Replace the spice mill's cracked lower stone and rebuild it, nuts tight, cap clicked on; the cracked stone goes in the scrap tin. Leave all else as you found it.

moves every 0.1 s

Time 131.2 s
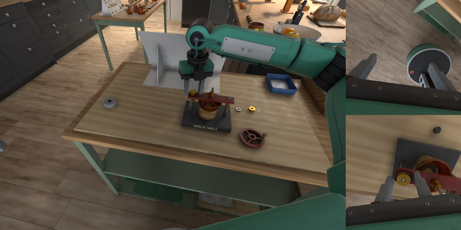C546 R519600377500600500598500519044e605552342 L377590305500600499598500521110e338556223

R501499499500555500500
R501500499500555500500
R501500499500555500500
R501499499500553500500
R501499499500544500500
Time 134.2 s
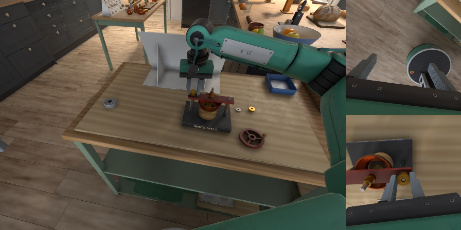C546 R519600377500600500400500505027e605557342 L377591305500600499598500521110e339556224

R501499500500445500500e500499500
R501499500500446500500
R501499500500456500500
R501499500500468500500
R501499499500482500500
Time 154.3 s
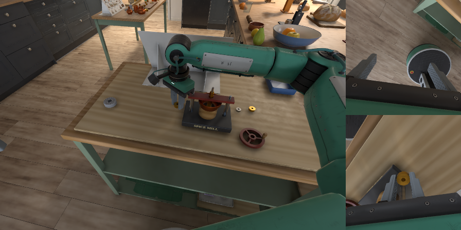C546 R504608368500600500431500572026e594558347 L378590305500600499598500521110e339556224

R491527493500545500500
R490528493500543500500
R490529493500540500500
R492527493500533501500
R494524495501524501500
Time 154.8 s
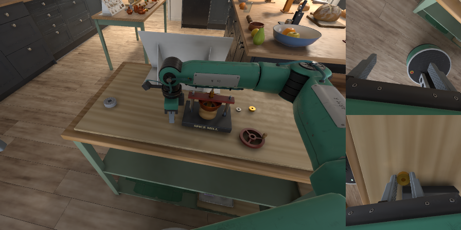C546 R498625364500600499506500600026e590566348 L378590305500600499598500521110e339556224

R497518497501513500500
R500512498500505500500
R501505499
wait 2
R501499500
hold
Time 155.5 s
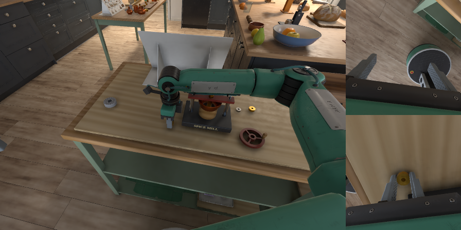C546 R497630363500600500518500598026e589569348 L378590305500600499598500521110e339556224

hold
R501499499
R501499499500500500514
hold
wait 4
R501494500
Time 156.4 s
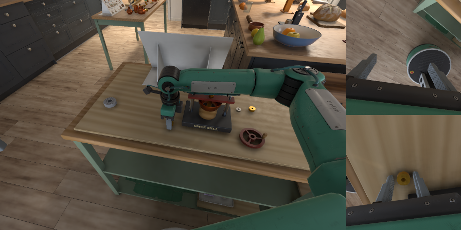C546 R497630363500600500518500598040e589569348 L378590305500600499598500521110e339556224

R502486500
R503472500
R505460499
R508450500
R514446502500500500504
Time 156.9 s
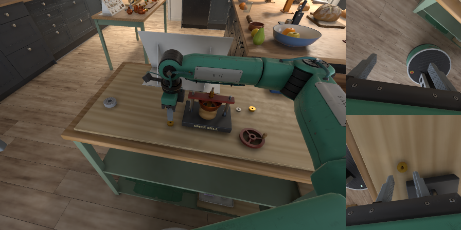C546 R498617363500600500518500598040e590562348 L378590305500600499598500521110e339556224

R522446505
R529451507
R537458509
R544465510
R549475511e533490483
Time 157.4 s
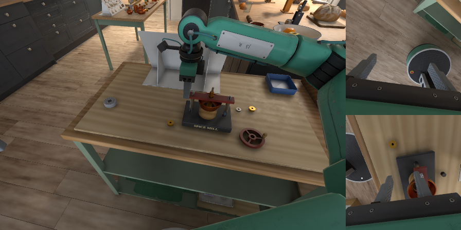C546 R515590368500600500518500598044e603552343 L378590305500600499598500521110e339556224

R550483512e534493481
R544493511
R536499509
R524503505
R514504502
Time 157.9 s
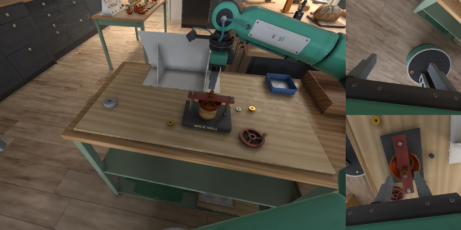C546 R535587374500600500518500598044e617551334 L377590305500600499598500521110e338556224

R506503501
hold
R500499499
hold
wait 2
R501504499
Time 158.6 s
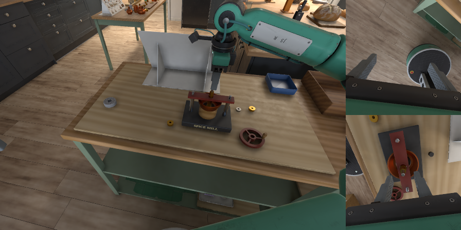C546 R536587374500600500518500598044e618551334 L377590305500600499598500521110e338556224

R501510499
R500519499
R499525499
R500527499
R501523499
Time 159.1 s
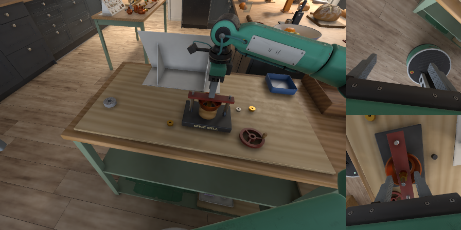C546 R536596374500600500518500598044e619556334 L377590305500600499598500521110e338556224

R501517499
R501510499
R501504499
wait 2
R501499499500500500460
R501499499500500500460
R501499499500500500460
hold
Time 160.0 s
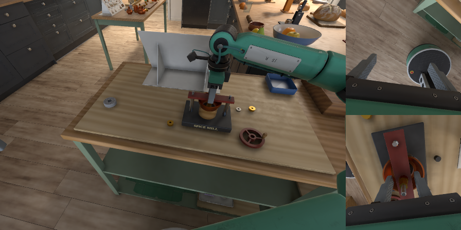C546 R536603374500600500518500598044e619558333 L377590305500600499598500521110e338556224

hold
hold
R500499499501500500468
hold
R500499500500500500500
